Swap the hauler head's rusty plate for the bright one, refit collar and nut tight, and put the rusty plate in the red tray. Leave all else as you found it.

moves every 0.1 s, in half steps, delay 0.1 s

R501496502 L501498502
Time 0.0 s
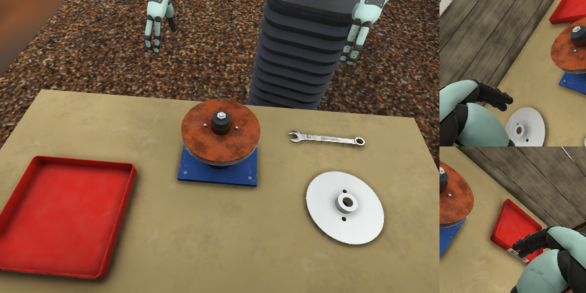C556 R467596395500600500464500407081t513490603i518589604m503590605e481589480 L572583372500600500536500593081t513510603i518411604m503410605e649567381

B501497502
B502488507
B504476514
L491496505 B507465522
R485504506 B510455528
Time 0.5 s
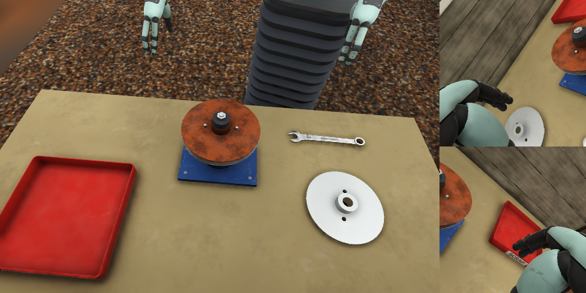C556 R463595392499600500468500405081t513490603i518589604m503590605e471589477 L569583373499600500532500595081t513510603i518411604m503410605e642567386

B511447532
B512442535
B514439537
B514438538
B513440537
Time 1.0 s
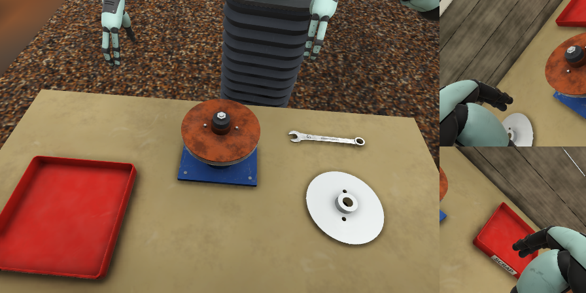C556 R441596380500600500480500402081t513490603i518589604m503590605e439589466 L548583376500600500519500598081t513510603i518411604m503410605e622567398

B512443535
B511449531
B509457526
B507467520
B504479514
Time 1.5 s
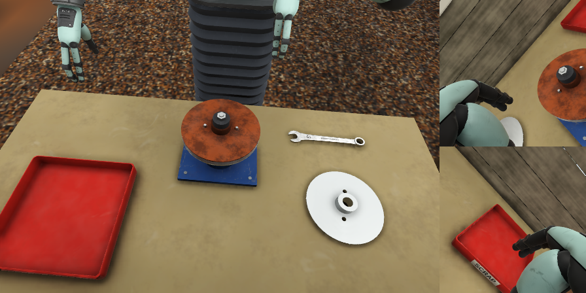C556 R425596369501600500491500400081t513490603i518589604m503590605e418589455 L532583376501600500509500600081t513510603i518411604m503410605e606567406

B502491506
hold
hold
hold
hold
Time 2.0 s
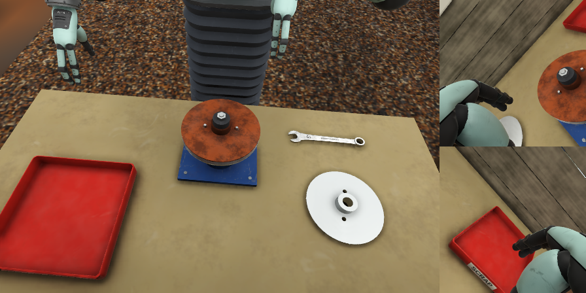C556 R426595368500600500493500400081t513490603i518589604m503590605e413589452 L533583376500600500507500600081t513510603i518411604m503410605e603567408

hold
hold
hold
hold
hold
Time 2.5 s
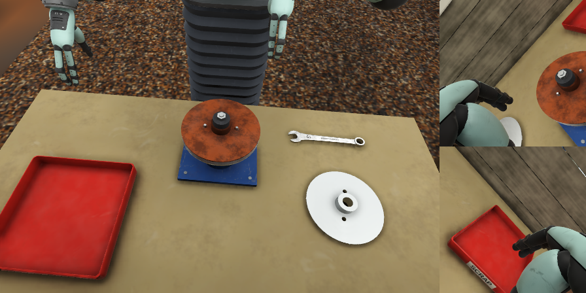C556 R424596367500600500492500400081t513490603i518589604m503590605e412589452 L531583376500600500508500600081t513510603i518411604m503410605e602567407

E501500
E513491
E537476
E560462
E566458
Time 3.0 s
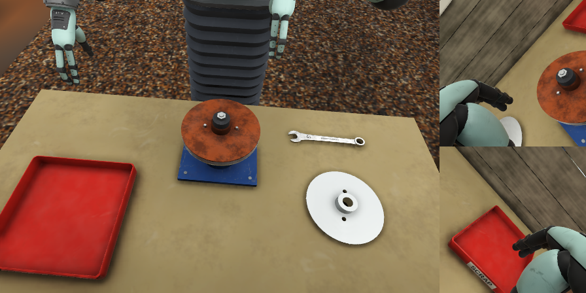C556 R425596367500600500492500400081t513490603i518589604m503590605e412589452 L531583376500600500508500600081t513510603i518411604m503410605e602567407

E550469
hold
hold
hold
hold
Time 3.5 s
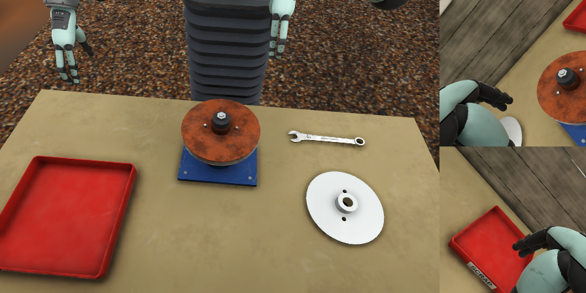C556 R425596367500600500492500400081t513490603i518589604m503590605e412589452 L532583376500600500508500600081t513510603i518411604m503410605e602567407

hold
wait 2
R508494497498498500500
R525488484496490500500e481480485
R548482468494478500500e456456473
R561482461492472501500e441432466
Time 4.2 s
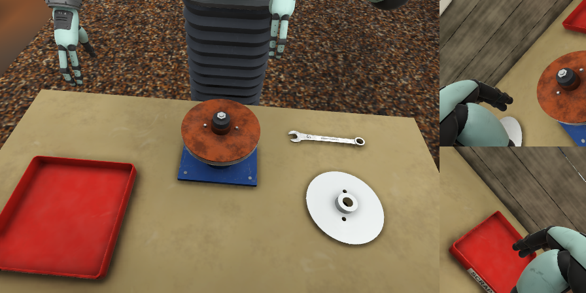C556 R428594365500600498498498400081t513490603i518589604m503590605e411587451 L532583376500600500508500600081t513510603i518411604m503410605e602567407

R560492466494470500500e431412465
R538506477500474500500e428396471
R509518491504482500500e434392481
R480518501506490500500e445398492
R464514505506498498500e458414501
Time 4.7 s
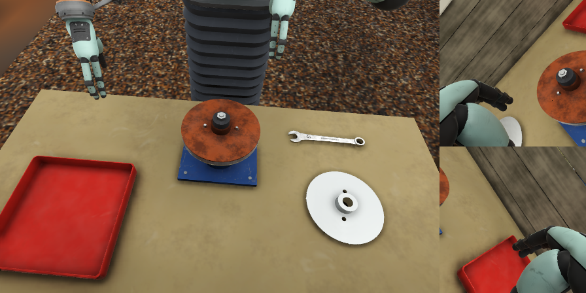C556 R436597358499600498520499402081t513490603i518589604m503590605e391558443 L532583376500600500508500600081t513510603i518411604m503410605e602567407

R466508506e474440504
R480502505502502498500e488470503
hold
hold
hold
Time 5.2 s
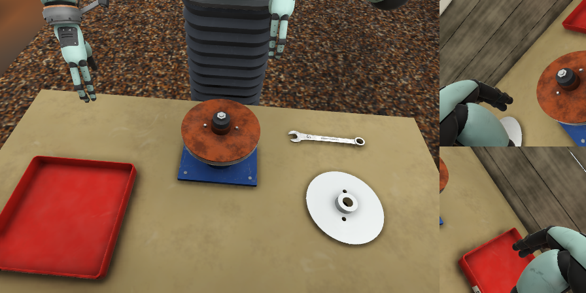C556 R432598358500600500519500402081t513490603i518589604m503590605e387550444 L531583376500600500508500600081t513510603i518411604m503410605e602567407

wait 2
R502494504
hold
R502494504
hold
R502496502
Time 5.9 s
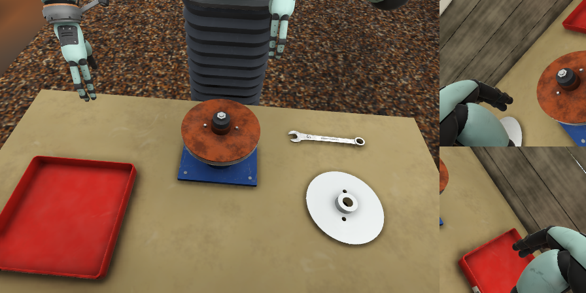C556 R432598359500600500519500402081t513490603i518589604m503590605e387550444 L531583376500600500508500600081t513510603i518411604m503410605e602567407

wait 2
Li499500500m500510501
Li497500500m500537490
Li496500500m501550470
Li496500500m502540461
Lm502520468
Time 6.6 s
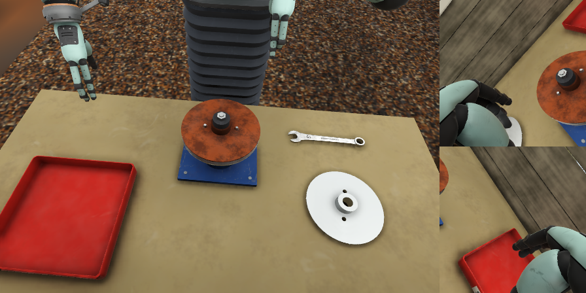C556 R432598359500600500519500402081t513490603i518589604m503590605e387550444 L531583376500600500508500600063t513510603i514411604m504458581e602567407

hold
Lm500502494
Lm500500496
L496500496500506500500t500495501i500505501
L485506483500518500500t500490501i500511501
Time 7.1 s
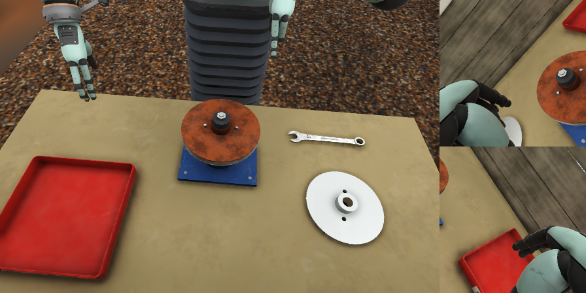C556 R432598359500600500519500402081t513490603i518589604m503590605e387550444 L531583376500600500508500600060t513511603i513412604m505463564e602567407

L476510474500528500500t500488501i500512501
L474512470500532500500t500487500i500509499
L474512468498534502500t500488500i500508499
L474510468498534502500t500488500i500510500
L472510470498534500500t500487500i500512500
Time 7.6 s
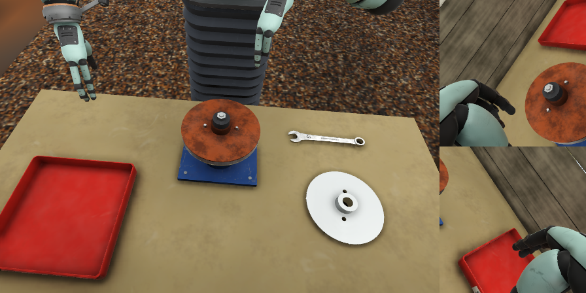C556 R432598359500600500519500402081t513490603i518589604m503590605e387550444 L523587367500600501538499593032t513492604i513430605m505463563e599571408

L472512470498534500500t500489500i500512500
L474512470498532502500t500499500i500502500
L474512470500532502500t500488498i501513497m500500498
L472512470500532502500t500499500i500503500m500501500
L472512470498532502500t500497500
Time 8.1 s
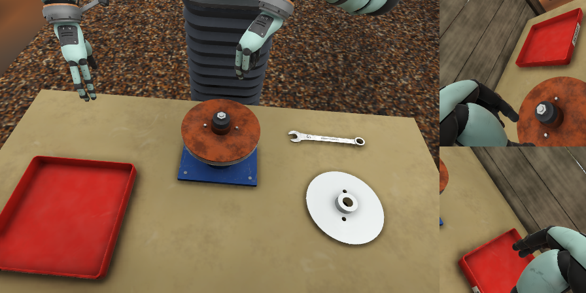C556 R432598359500600500519500402081t513490603i518589604m503590605e387550444 L516591359500600501562499578015t513481604i513443605m505463562e595570406

L474510470498534500500t500493499i500506499m500501500
L474512470500534500500t500500501i500498500m500499500
L472512470500532502500m500499500
L474512470498532502500t500503501
L478520474498528500500i499498501
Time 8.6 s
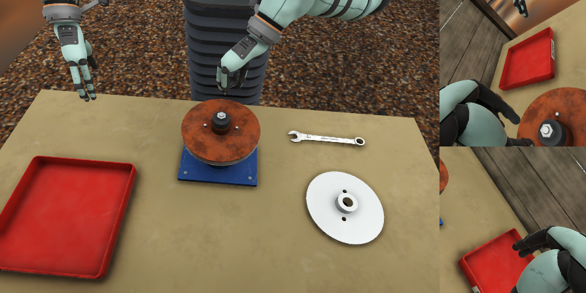C556 R432598359500600500519500402081t513490603i518589604m503590605e387550444 L508595350500600501583500555013t513479605i513443605m505463562e588568402

L485536483498520500500
L493536492498512500500
L500518498
hold
L502496504
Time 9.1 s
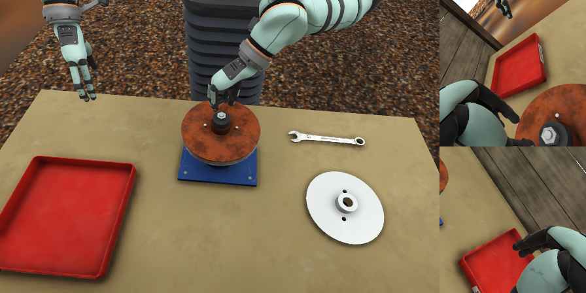C556 R432598359500600500519500402081t513490603i518589604m503590605e387550444 L505602346500600500590500544014t513479605i513442606m505463562e582569401

hold
L502496502
R502496502
Re500504498 Le496506498
Re500506496 L502496502e498510496
Re498508496 Le500512494
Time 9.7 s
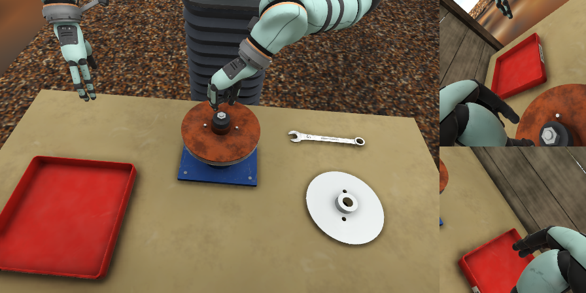C556 R432598359500600500519500402081t513490603i518589604m503590605e387550444 L505602346500600500590500544014t513479605i513442606m505463562e581570401

R502494502e498508496 L502494502e501510492
Re498510496 Le501512490
Re496512494 Le501516490
Re496514494 Le503518488
Re496514494 L502494502e503518486
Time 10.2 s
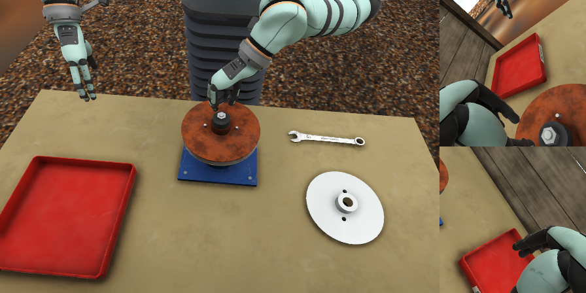C556 R432598359500600500519500402081t513490603i518589604m503590605e386552443 L505602346500600500590500544014t513479605i513442606m505463562e582573399

R502494502e496516494 Le503518484
R502492502e495516492 L502494502e503520484
Re495518492 Le503522482
Re495518492 Le503522480
Re495518492 Le503522480
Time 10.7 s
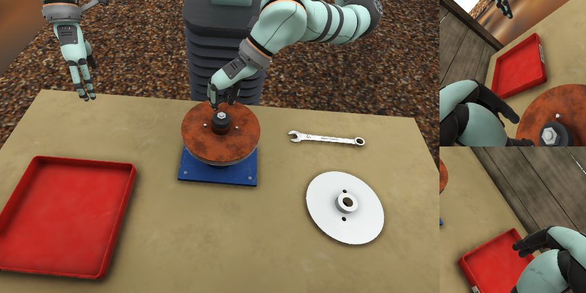C556 R432598359500600500519500402081t513490603i518589604m503590605e384557442 L505602346500600500590500544014t513479605i513442606m505463562e584580394

Re495518492 Le503520480
Re495518492 Le503520480
Re495518492 Le501520480
Re497520492 Le501518480
Re497520492 Le501518480
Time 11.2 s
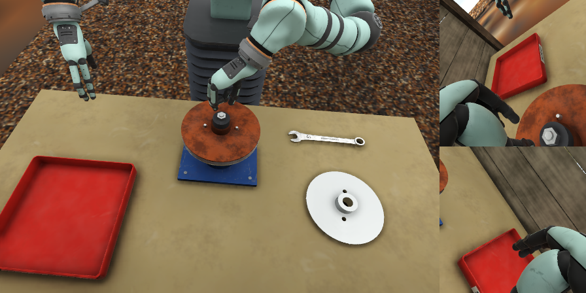C556 R432598359500600500519500402081t513490603i518589604m503590605e383561441 L505602346500600500590500544014t513479605i513442606m505463562e584584390

Re497518492 L502496504e501518480
Re497520490 Le501518480
Re497520490 Le500516478
Re497522490 Le500518478
Re499522490 Le498518478
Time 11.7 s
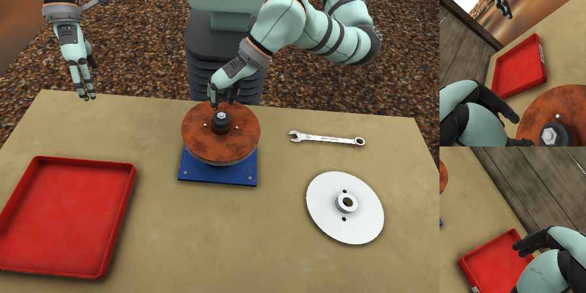C556 R432598359500600500519500402081t513490603i518589604m503590605e381567439 L505601346500600500590500544014t513479605i513442606m505463562e585590383

Re499522490 Le498518478
Re499524490 L502498502e498516478
R502498504e499526488 Le498516478
Re499522488 Le499514480
R502498502e501518490 L502498502e497512484
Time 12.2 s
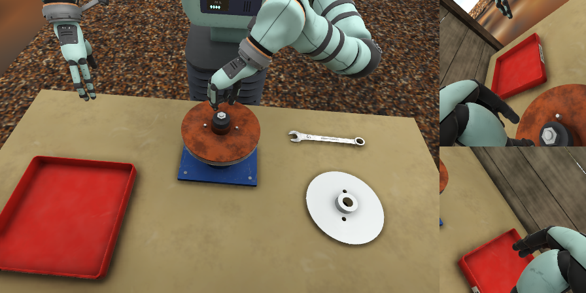C556 R432598359500600500519500402081t513490603i518589604m503590605e381572437 L505602346500600500590500544014t513479605i513442606m505463562e585594377

Re501516490 Le497510488
Re501514490 Le497510492
Re501514490 Le497508492
R502500502 L502500502
hold
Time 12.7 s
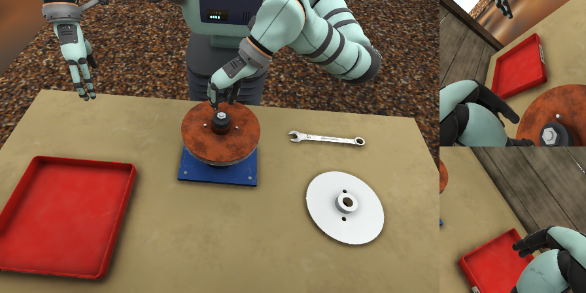C556 R432598359500600500519500402081t513490603i518589604m503590605e381575436 L505602346500600500590500544014t513479605i513442606m505463562e585596375

hold
hold
hold
hold
L501520508502468500500
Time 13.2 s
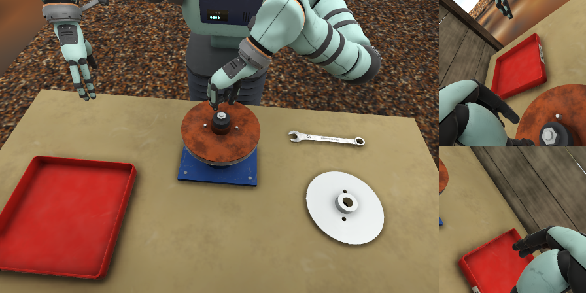C556 R432598359500600500519500402081t513490603i518589604m503590605e381575436 L505602346500600500590500544014t513479605i513442606m505463562e585596375

L499540514502436500500
L499544514500432502500e506504500
L499540512498446502500
L501532508500468500500
L502520504
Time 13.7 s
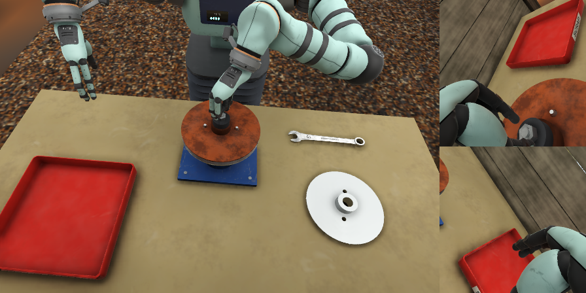C556 R432598359500600500519500402081t513490603i518589604m503590605e381575436 L504612349500600500558500581014t513479605i512442606m505463562e587596375

L502510504
Lt500495500i500505500
Lt500493500i501507500
Li500502499
Lt501489497i502512497m500500499
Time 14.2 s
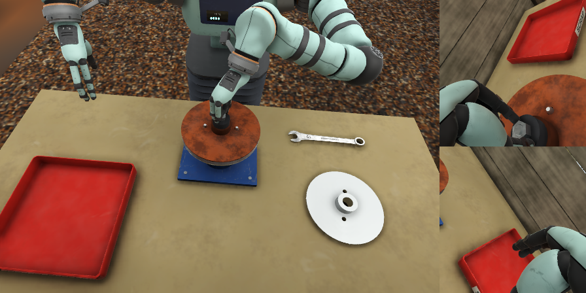C556 R432598359500600500519500402081t513490603i518589604m503590605e381575436 L504614349500600500558500582013t513478606i512442607m505463562e587596375

Lt502479492i503522492m500500497
Lt503471488i505530488
L502500502500496500500m500500497
L502500502500472500500m500500497
L502500502500448500500
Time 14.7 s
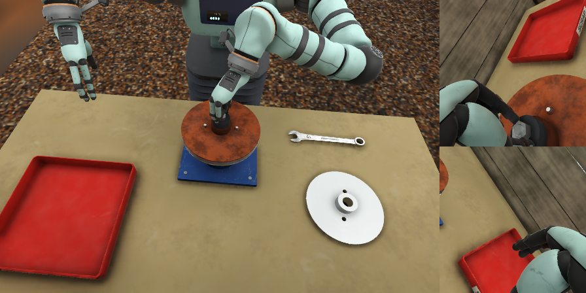C556 R432598359500600500519500402081t513490603i518589604m503590605e381575436 L504614349500600500550500586013t511478605i513443606m505463559e586595374

L502500502500438500500m500500497
L504500500500436500500
L504500500500434500500
L502498502500440500500t504471488m500500498e458444497
L502498502500462500500t504477492i503522492m500500501
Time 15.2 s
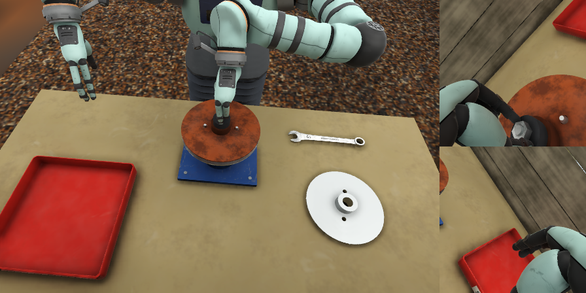C556 R432598359500600500519500402081t513490603i518589604m503590605e381575436 L504614349500600500494500600013t511478605i513443606m506463555e577579373

Lt503490497i501510497m500501504
Lt502500499i500501499m500500505
Lt502501499i500500499m500500503
Lm500500502
Lt501501500i499498500m500500502
L500498506t500508500i499492500
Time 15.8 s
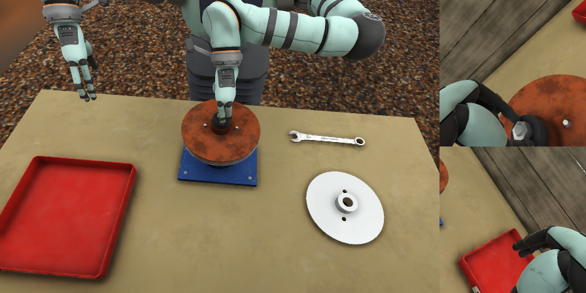C556 R432598359500600500519500402081t513490603i518589604m503590605e381575436 L504614349500600500488500599014t513480604i513442605m506463560e576577373

L501498508t500513500i499484500m500500502
L503496510i500484499
L503496510t500507500i500491500
L501496508i501499500
L501498508i500503500
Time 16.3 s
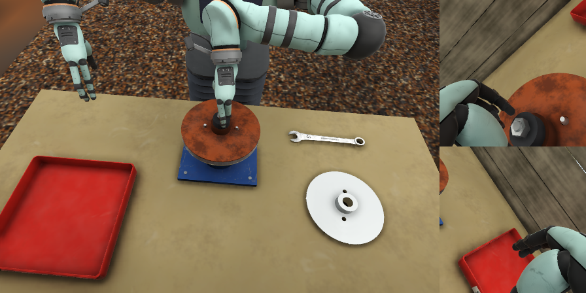C556 R432598359500600500519500402081t513490603i518589604m503590605e381575436 L504614350500600500488500599034t513492604i512426605m506464562e576576373

L501498510i500503500
L503496510
L502496506
hold
hold
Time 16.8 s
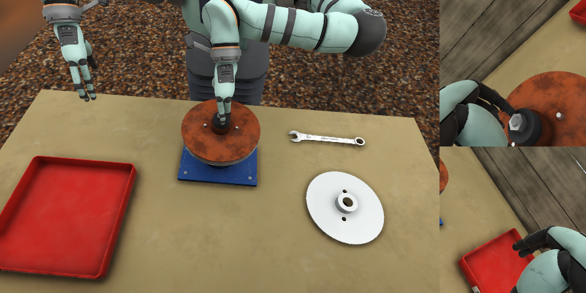C556 R432598359500600500519500402081t513490603i518589604m503590605e381575436 L504614352500600500488500599033t513492604i512430605m506464562e576575373

hold
hold
L504494504
hold
L502496504
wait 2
L502492498502530500500t500497500i500504500
